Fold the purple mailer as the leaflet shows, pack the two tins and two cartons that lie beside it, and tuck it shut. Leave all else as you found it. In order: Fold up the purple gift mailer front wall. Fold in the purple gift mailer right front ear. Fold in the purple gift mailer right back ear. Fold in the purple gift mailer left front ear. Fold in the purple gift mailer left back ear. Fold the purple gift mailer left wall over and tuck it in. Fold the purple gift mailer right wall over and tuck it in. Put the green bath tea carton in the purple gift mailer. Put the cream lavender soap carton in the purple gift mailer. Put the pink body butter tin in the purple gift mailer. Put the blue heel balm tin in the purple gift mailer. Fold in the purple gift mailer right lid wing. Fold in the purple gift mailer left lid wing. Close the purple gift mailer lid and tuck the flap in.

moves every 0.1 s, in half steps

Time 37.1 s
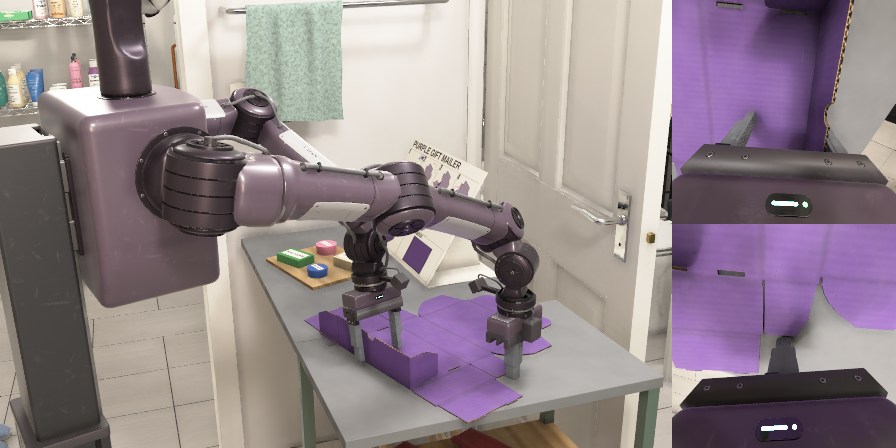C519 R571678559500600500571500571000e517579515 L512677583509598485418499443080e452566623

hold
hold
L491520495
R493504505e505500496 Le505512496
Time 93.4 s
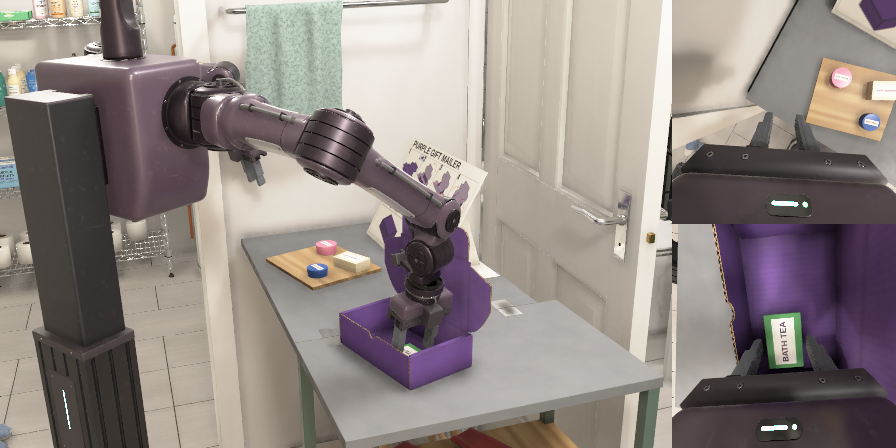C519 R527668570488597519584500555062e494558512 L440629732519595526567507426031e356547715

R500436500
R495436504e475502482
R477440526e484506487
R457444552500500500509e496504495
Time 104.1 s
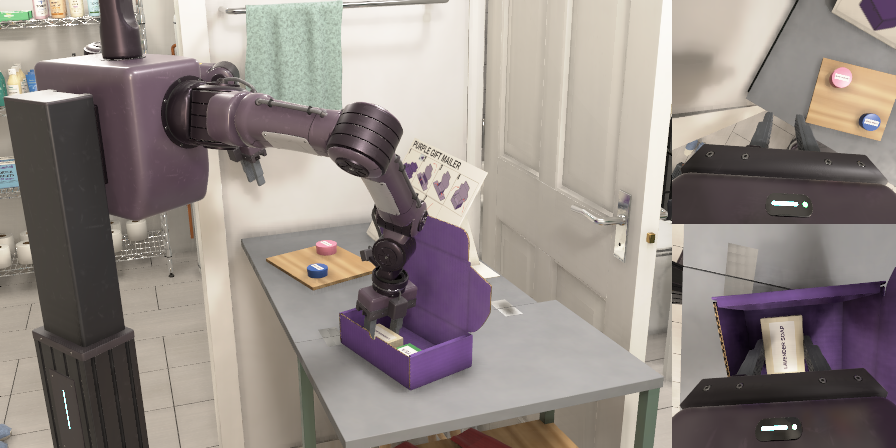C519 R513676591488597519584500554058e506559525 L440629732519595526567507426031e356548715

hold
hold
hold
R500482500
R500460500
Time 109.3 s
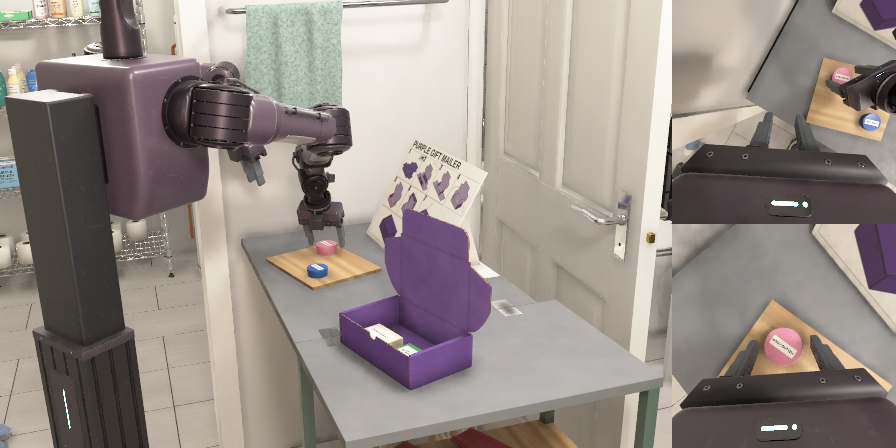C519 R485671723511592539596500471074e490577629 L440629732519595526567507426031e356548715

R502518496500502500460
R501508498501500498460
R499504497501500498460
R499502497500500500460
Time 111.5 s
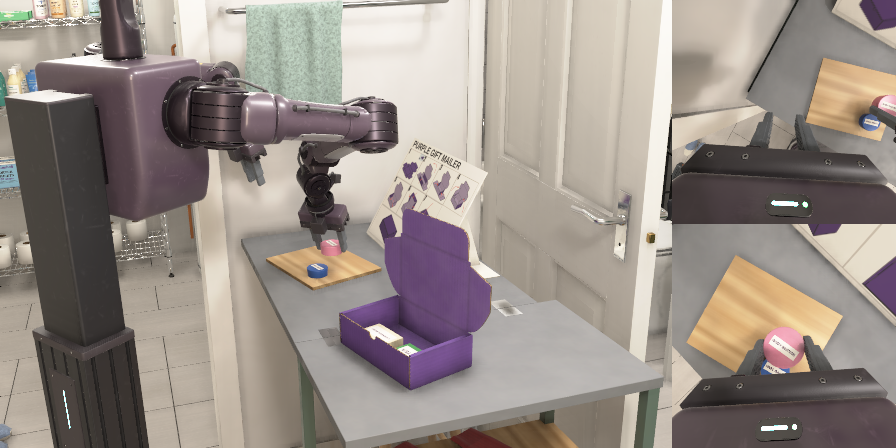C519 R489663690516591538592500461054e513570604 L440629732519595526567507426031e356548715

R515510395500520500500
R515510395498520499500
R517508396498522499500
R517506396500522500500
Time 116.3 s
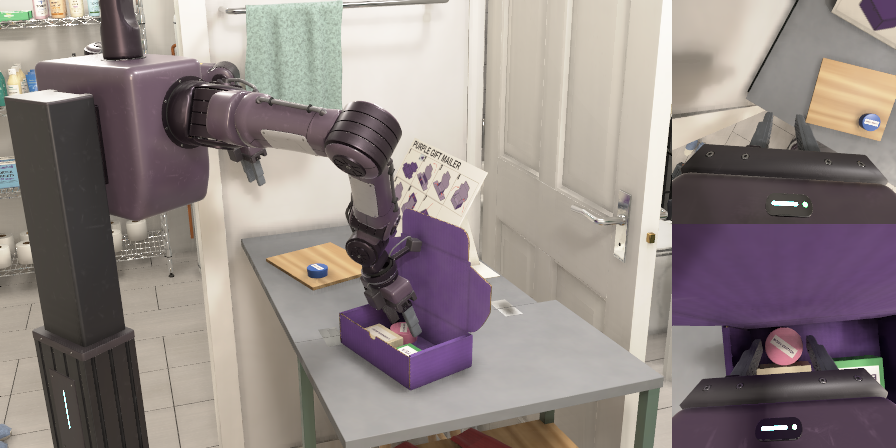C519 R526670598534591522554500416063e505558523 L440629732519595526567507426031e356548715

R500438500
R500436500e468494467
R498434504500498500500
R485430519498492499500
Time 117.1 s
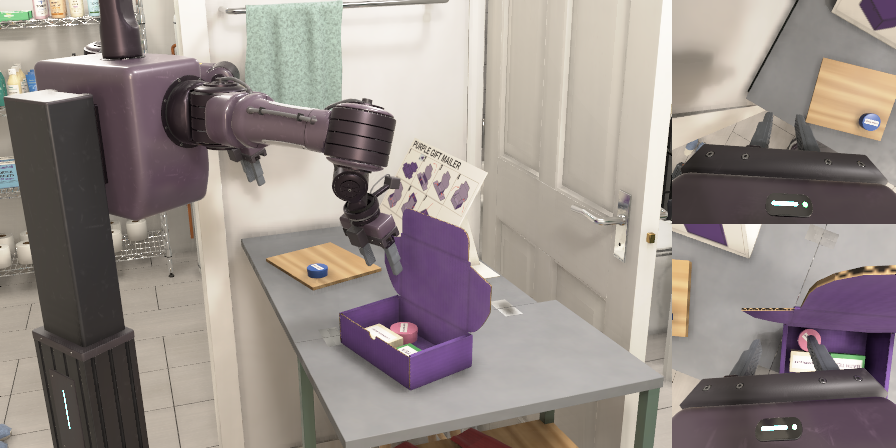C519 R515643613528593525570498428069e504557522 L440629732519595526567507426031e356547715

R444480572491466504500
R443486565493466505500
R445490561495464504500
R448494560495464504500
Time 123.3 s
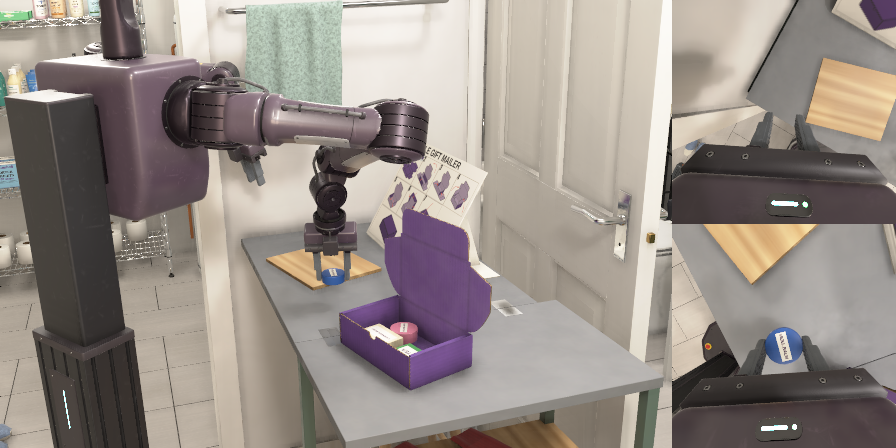C519 R491659635502597523600499495050e521563557 L440629732519595526567507426031e356548715

R555476414497534501500e475474398
R559470418500534500500
R562468422500534500500
R565470424500534500500
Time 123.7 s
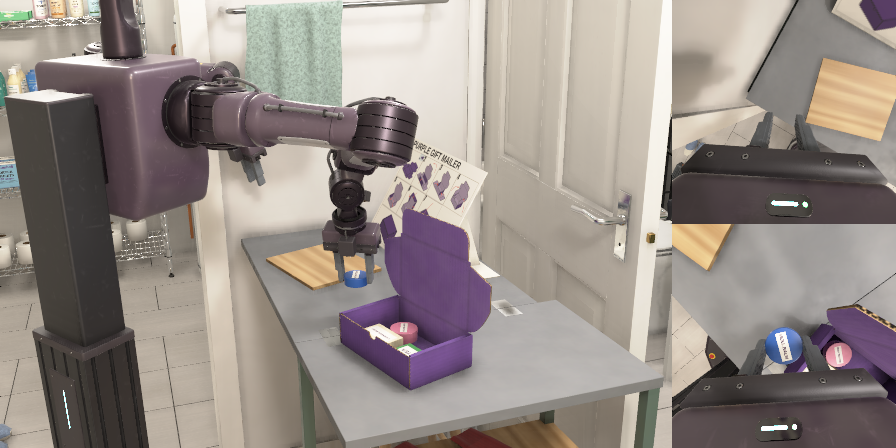C519 R504652617507597521595500469050e512559534 L440629732519595526567507426031e356548715

R567470425500534500500
R570474424500532500500
R570480424500528500500
R571488422500526500500e447498447
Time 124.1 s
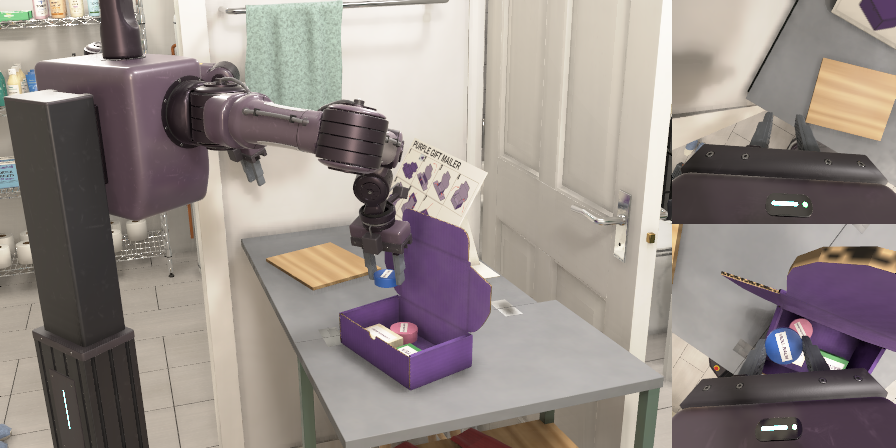C519 R519646600512597519585500447050e500557517 L440629732519595526567507426031e356548715

R571496422500524500500e453502461
R570510424498520499500e466502471
R566524426498516499500e475500480
R551538443500510500500
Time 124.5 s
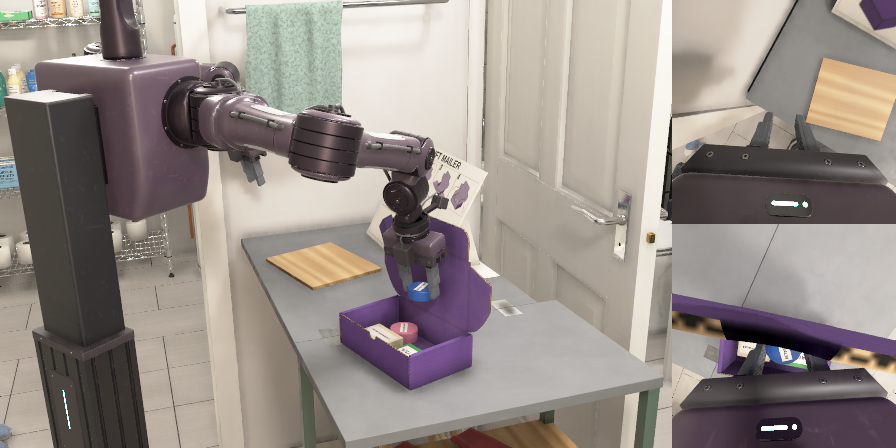C519 R535648584514598517575500434050e492557510 L440629732519595526567507426031e356548715

R533546463
R515532481
hold
R498502499
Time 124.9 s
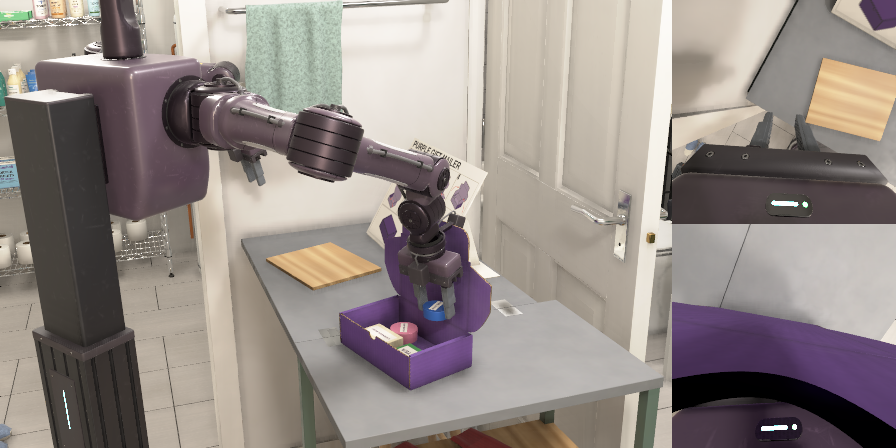C519 R539654578515598517574500433050e492557510 L440629732519595526567507426031e356548715

hold
hold
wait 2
R497502501
hold
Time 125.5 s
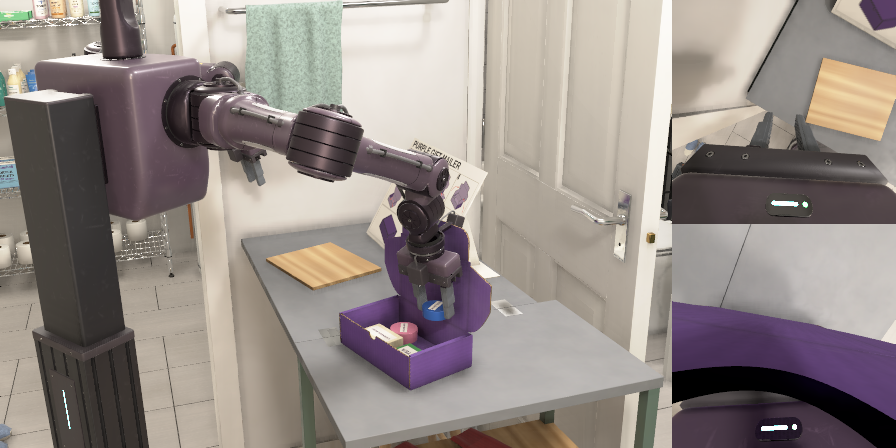C519 R539654579515597517574500433050e492557510 L440629732519595526567507426031e356548715

hold
R500502500
hold
R501514498
R499536497
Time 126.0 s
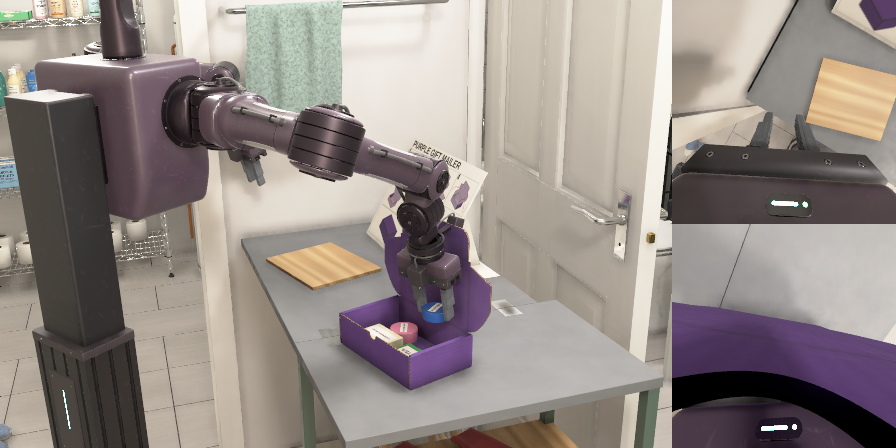C519 R539656579515597517574500433050e492556511 L440629732519595526567507426031e356548715

R498556499
R500568500
R499566497
R499554497
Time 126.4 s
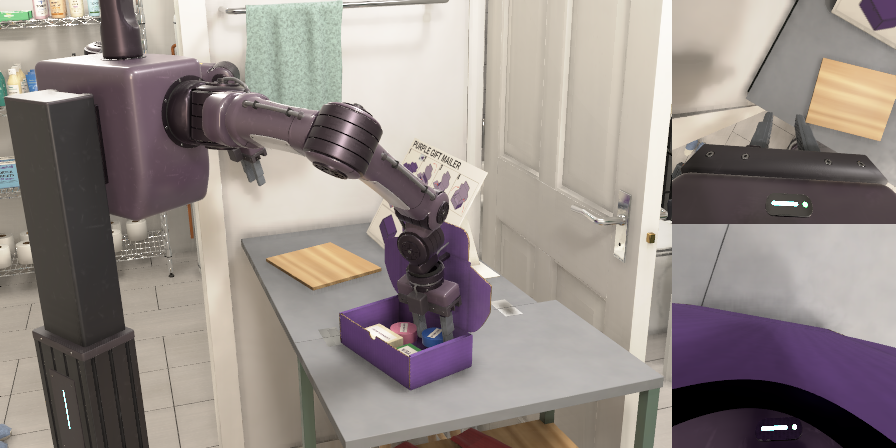C519 R539670579515598516574500433050e498557516 L440629732519595526567507426031e356548715

R499542497
R499534497
R498524499500500500510
R500510500500500500509
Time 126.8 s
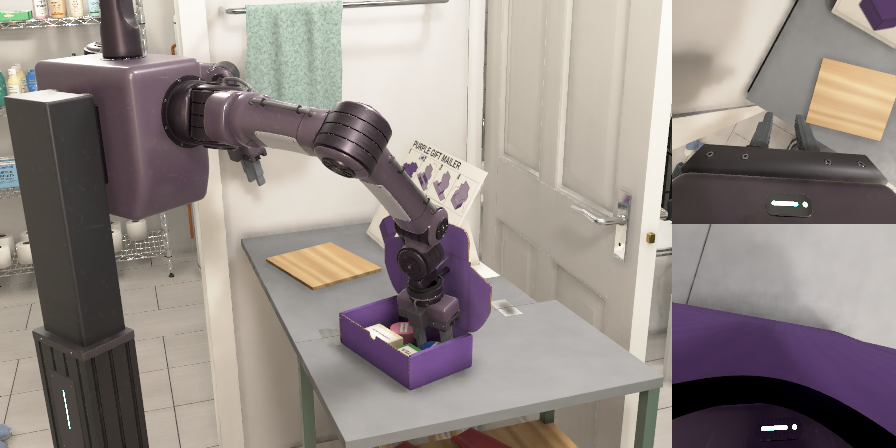C519 R539676579515598516574500433050e502557519 L440629732519595526567507426031e356547715

hold
hold
hold
hold
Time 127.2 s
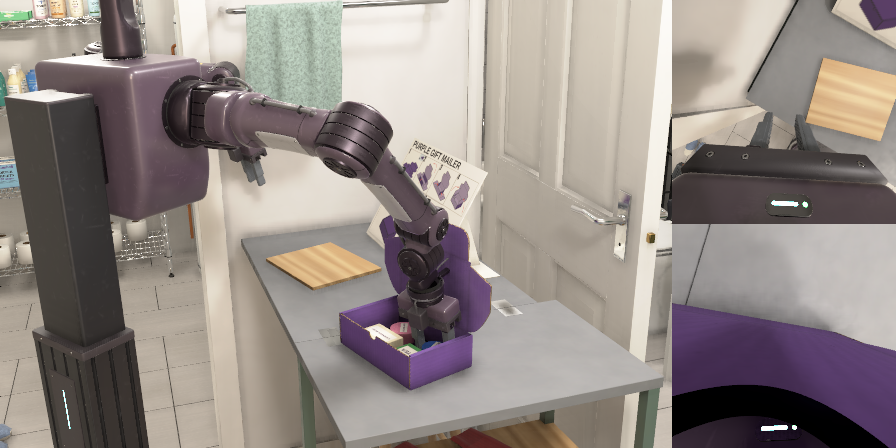C519 R539676579515598517574500433059e502557519 L440629732519595526567507426031e356548715

hold
hold
R498478499 L503494486502514496504
R498450499e468500471 L505488473504526493500
R499430497 L505486469505530491500
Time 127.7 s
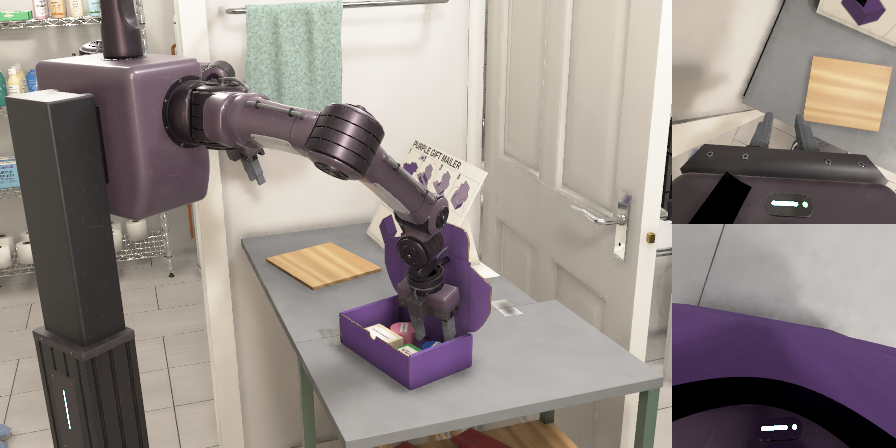C519 R539668579515597517574500433059e498557516 L441627728526593525557506418031e353547714

R497420501500498500477 L505486469504530493500
R486422509498494499500 L507486470504532493500
R474430520499490497500 L507486470502532492500
R454450535499480497500 L507488470502530492500
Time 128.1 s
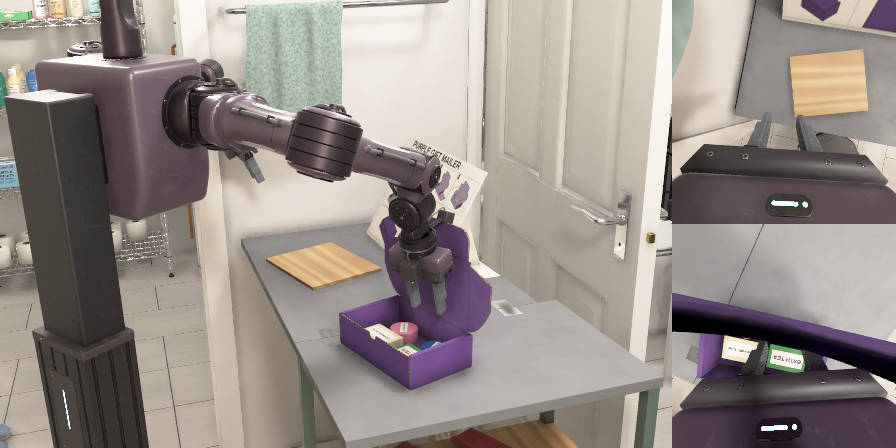C519 R535651582516597517578499437039e491556510 L443624722536591519536506407035e346548714

R436472548499470497500 L507486470505530491500e473498495
R428484555497466496500e508504506 L507486470505530491500e474496493
R426484554498468495500e515506510 L507488470502530492500e476496494
R433484550500470496500e519504515 L507488470502530492500e478502495
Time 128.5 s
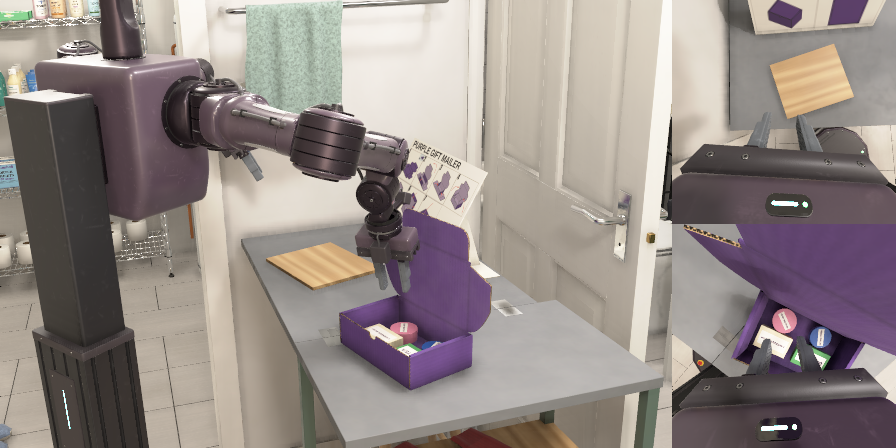C519 R519647594514597520591495459036e493557511 L444621715546588512514507401035e341547713

R441488543499474497500 L506488472504530493500
R466494525499484497500 L505494482503518495500
R490500506
L501500498500500500500
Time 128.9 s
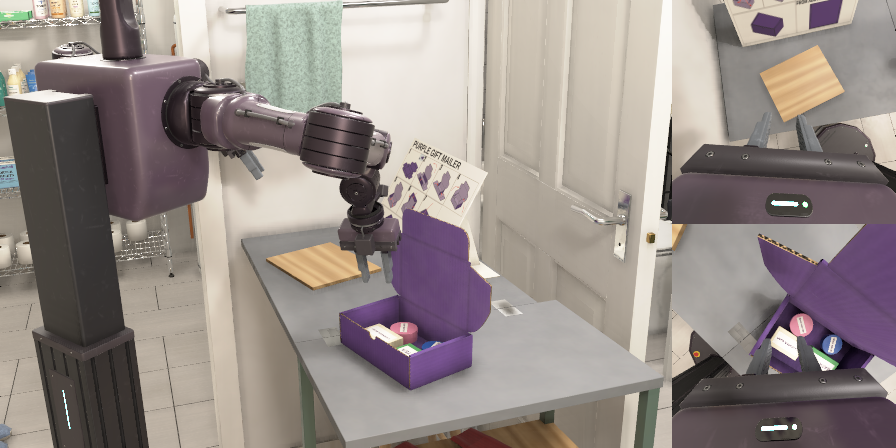C519 R513645599514597520594493468036e496557514 L445619712550586509503508400035e338548712

hold
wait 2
L501504498
hold
hold
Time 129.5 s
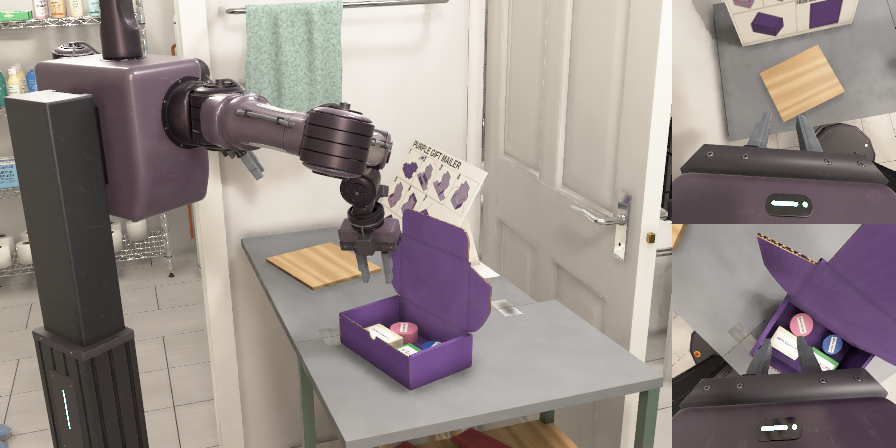C519 R513645599514597521594493468036e496557514 L445619712549586509503508400035e338548712

hold
B498498498
B493490490
B485480480
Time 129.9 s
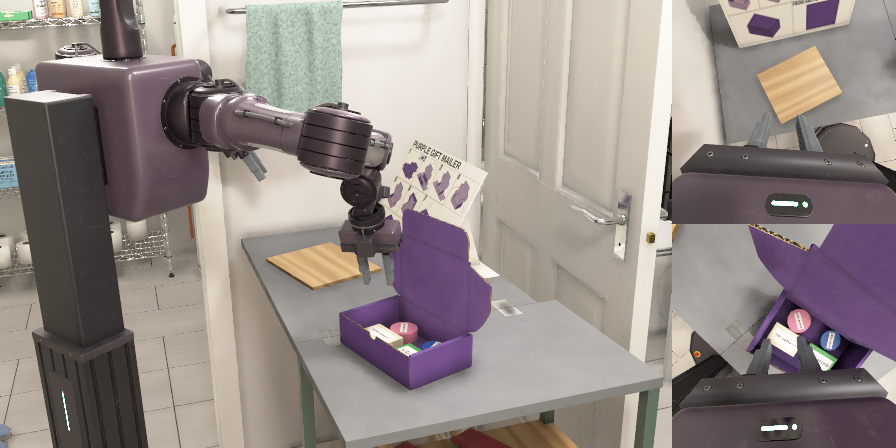C519 R514645594514597520594493466036e496557511 L448620709550586507501507400035e340548711

B477470470
R501502489502500501500 B470462462
L499498493 B465457456
B463454453
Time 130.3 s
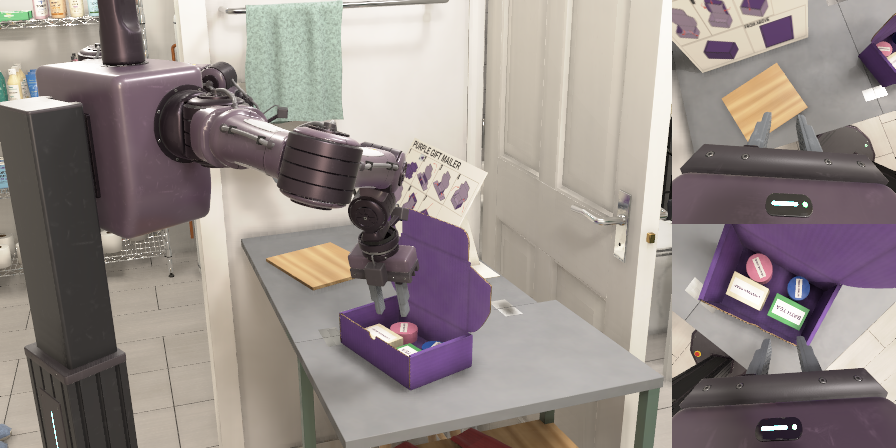C519 R518645556516597518589494455036e490557480 L467619678550587501489508401035e358548696

B462452451
B463454452
R498502499 B466458456
B470463462
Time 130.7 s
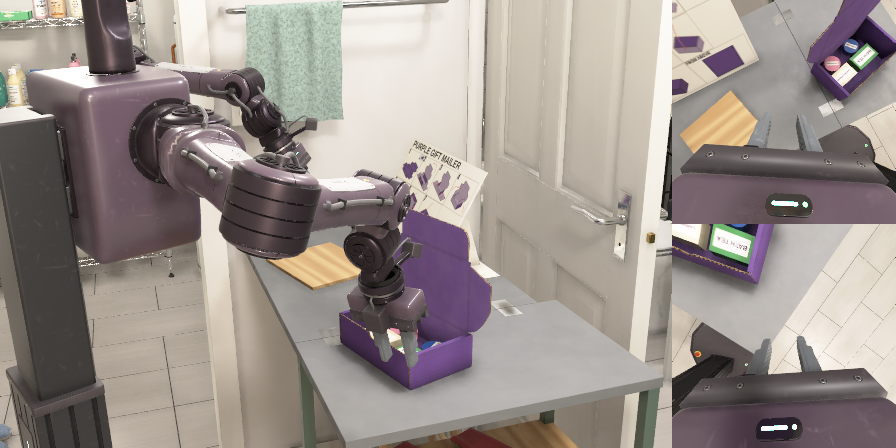C519 R517646513519597516582494443036e478557441 L484619641550587495475508403035e379548674

B477470470
B484480479
B492490490
hold
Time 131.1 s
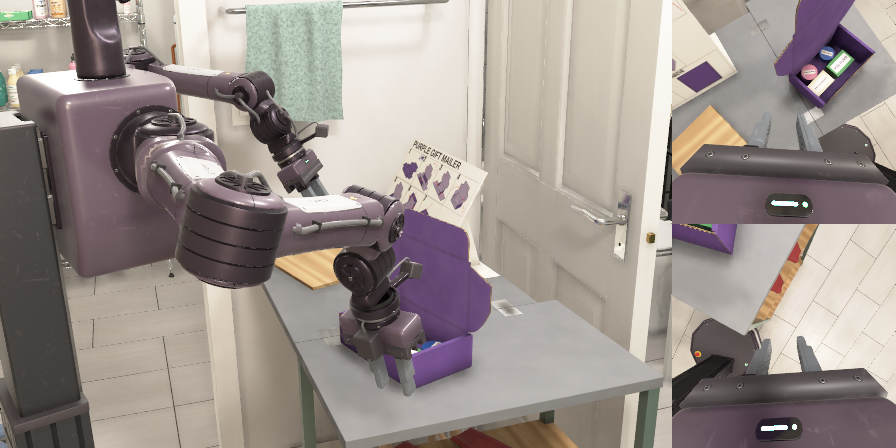C519 R515645497520597515578494438036e471557424 L489619627549587492470508405035e387548663

hold
hold
hold
hold
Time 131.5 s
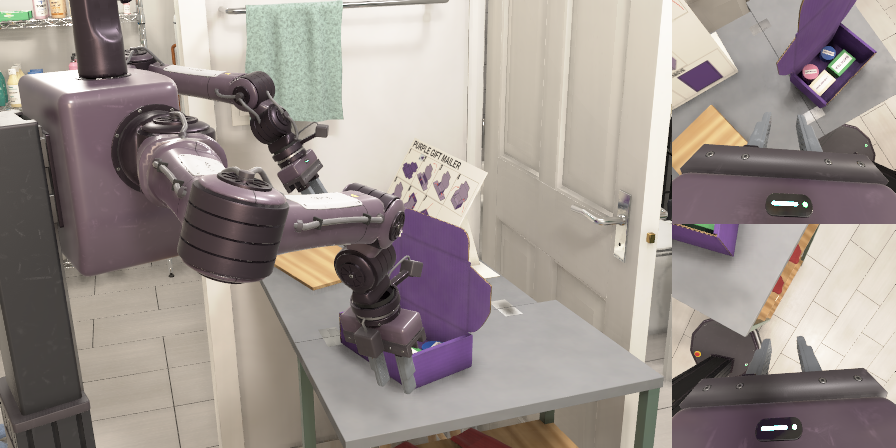C519 R515645498520597515579494438036e471557424 L489619628549587492470508405035e387548663

hold
hold
R502500505500498500500 L500504500500502500500
R517492527499484497500 L514510499500514496500
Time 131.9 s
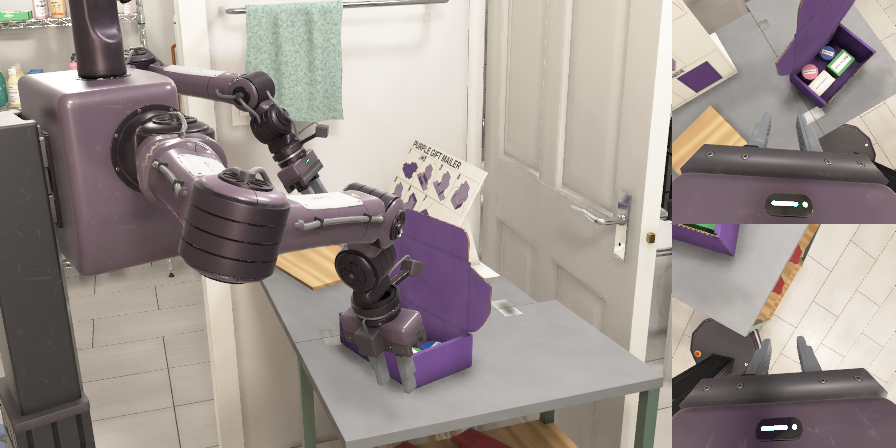C519 R516645499519597515580494440036e471557424 L489620628550586491468508406035e387548663

R534484552497470496500 L530518500502526492500
R541480563496466495500 L538524502500530491500
R540480565496464495500 L538524500500530491500
R540480562497464494500 L535522498500530491500
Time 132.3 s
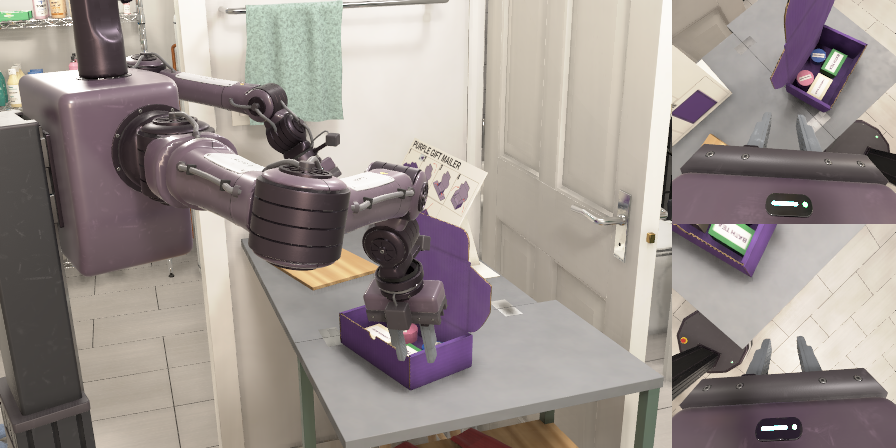C519 R525641513518597518593489464036e486557432 L498624628552583480448511415035e391551663

R540480562498464495500 L533522497500532491500
R540480562497464496500 L535522498501532489500
R541480563496464495500 L537522499501530489500
R540480565497464494500 L537524499502530492500
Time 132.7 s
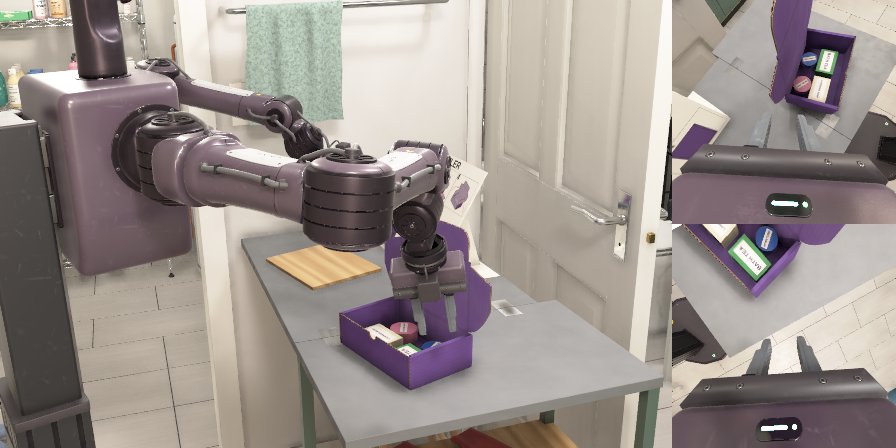C519 R534636527516597520599485491036e499557443 L506629628551580468430516430035e398554662

R539480564497464494500e546486558 L537522499502530492500e545502492
R541478563498464495500 L535522498500530491500e546504490
R541478563498466495500 L532518499500526491500e542508489
R540480562496466495500 L517512498501516494500
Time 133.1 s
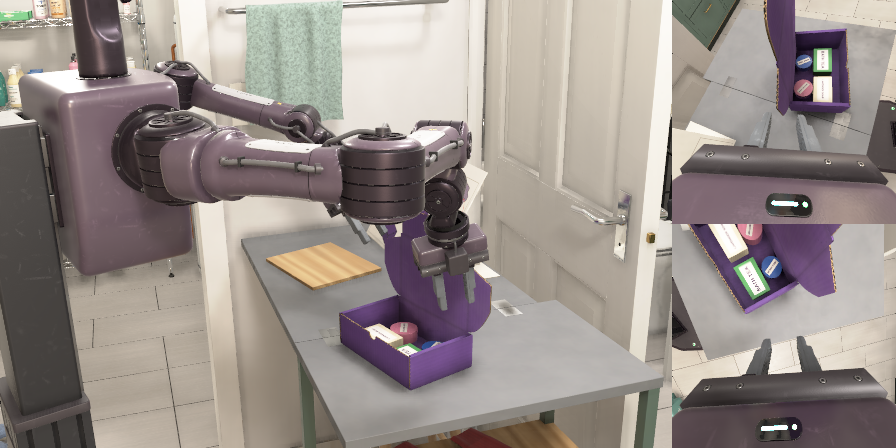C519 R544631542514597522597482519036e508554456 L514634627548577458418521446035e408555659

R540480562496464495500 L504504500
R540480562498464495500
R538478561498466495500
R534482555498468495500
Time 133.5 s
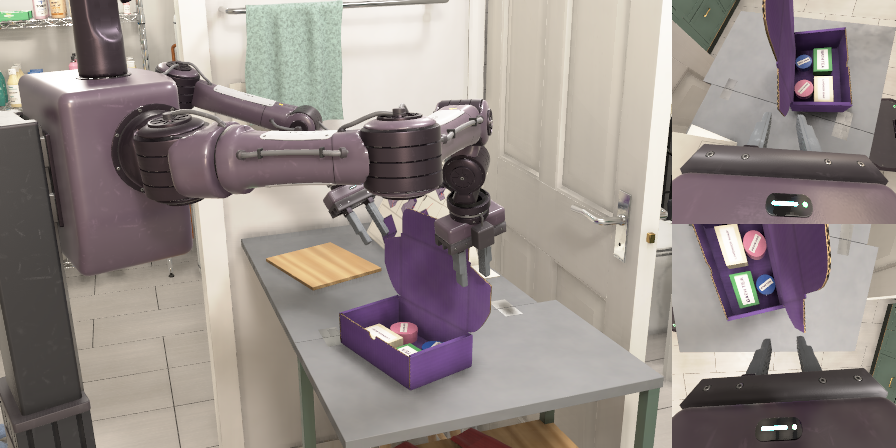C519 R553626555511597523587480545036e515552471 L514634628548577457418522447035e409555659

R530486545498474495500 L498500499
R517492527497486496500
hold
hold
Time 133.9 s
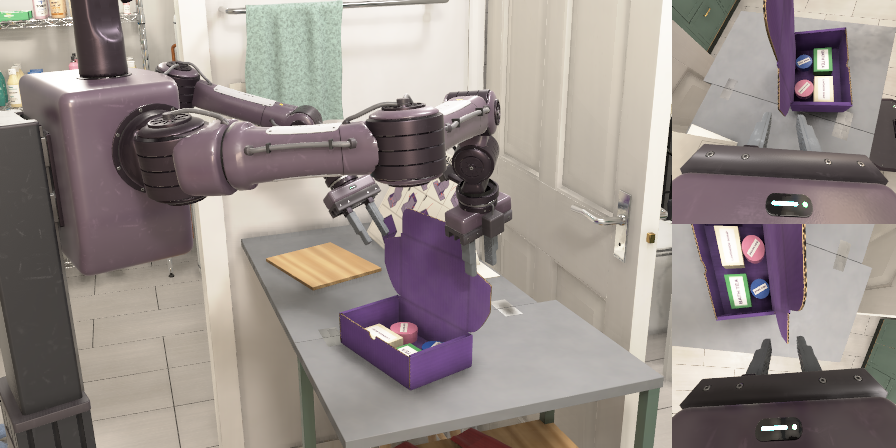C519 R556625560510597523582479553036e517550479 L514634628548577457418522447035e409555659

hold
hold
hold
hold
R497500496
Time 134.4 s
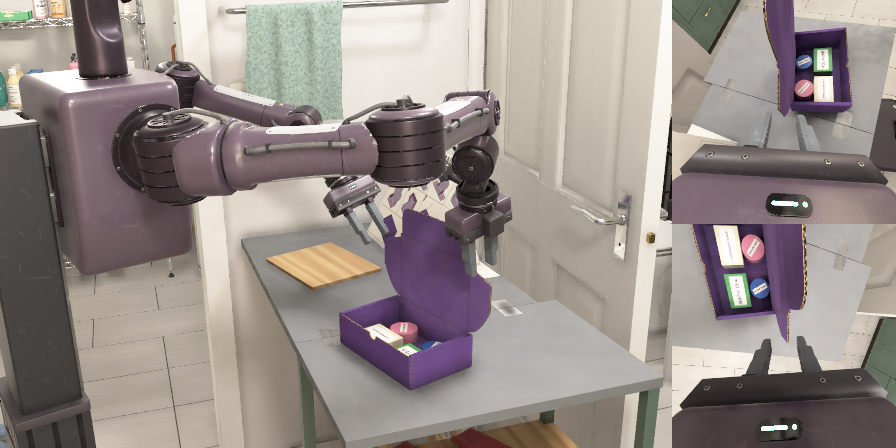C519 R556625560510597523582479553036e517551479 L514634628548577457418522447035e408555659

hold
hold
hold
R501526507498498504500 L507518490498500504500
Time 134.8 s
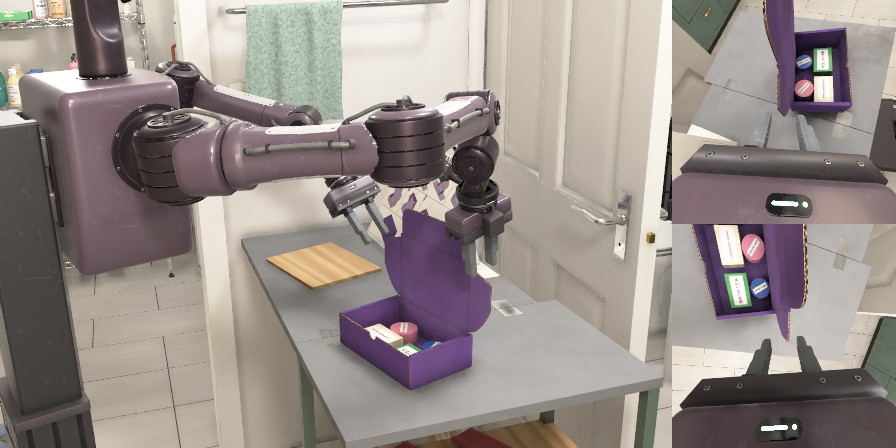C519 R556625560510597523582479553036e517550479 L514634627548577457418521447035e409555659

R502552513496498507500 L519534481496500507500
R507558513495500509500e507514542 L523538478493500510500
R504550509494500511500 L518532483493500510500
R499532506494500508500 L509522487495500509500
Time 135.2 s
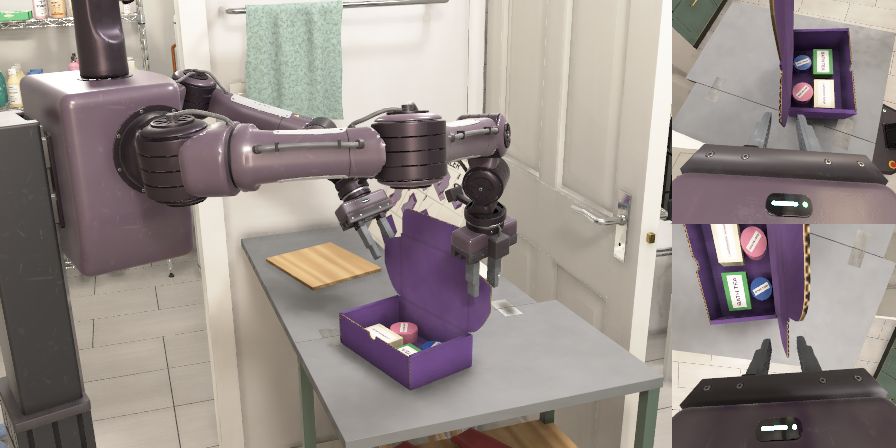C519 R558637563502598519583488554036e518554487 L519642623542578453417512446035e417559655

R496516503494500506500 L502510492496500507500
L498504495
R498502499 L498502499499500502500
L498502499
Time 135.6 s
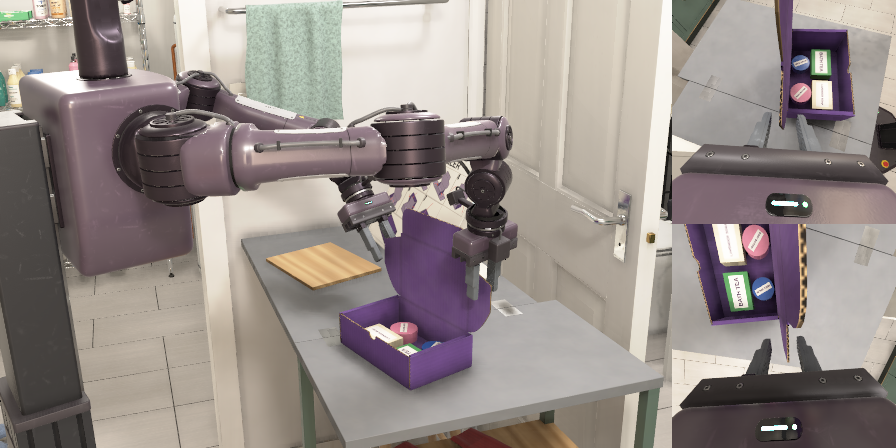C519 R558638563500599517583490554036e518554491 L520642623539578452416509446035e420560654

R498502499500502500464 L498502499500500500464
hold
R498500499500500500500
hold
